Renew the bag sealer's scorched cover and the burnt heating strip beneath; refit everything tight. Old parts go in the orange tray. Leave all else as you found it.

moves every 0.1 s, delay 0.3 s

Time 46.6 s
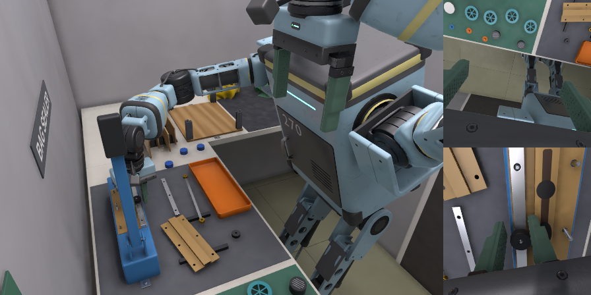C532 R437651423499600499415498447027e462592496 L525548353501600500463500593110e585530321

R508501500e499497503
R517500481
R514498475
R506499483
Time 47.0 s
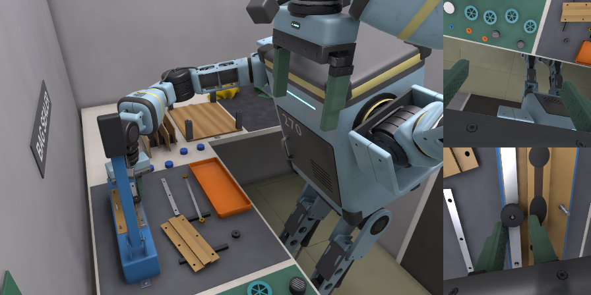C532 R432651430499600499415499447027e461592502 L525548353501600500463500593110e585530321

R492499501
R483500519
R485501525
R494501517
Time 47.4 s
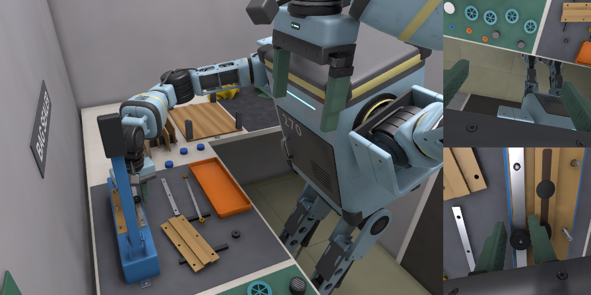C532 R437651423499600499415498447027e461592496 L526548353501600500463500593110e585530321

R507501499
R516500480
R514499475
R506499483
